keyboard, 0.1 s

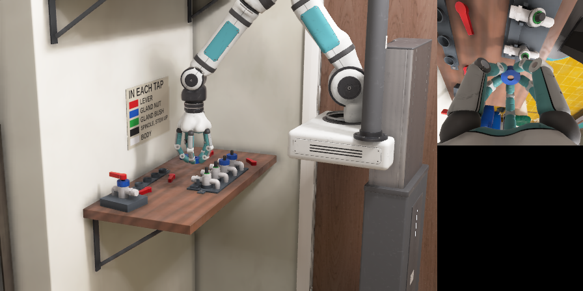R -75 559 1989, 0 100 1, 43 1 -90, 30, tips 0 -23 146, 23 -8 146, 14 19 146, -13 18 146, -21 -6 146. Base. Camera 666, 0 25 97, 100 0 0

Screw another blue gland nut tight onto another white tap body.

> d8 f1 w3 q8 x15
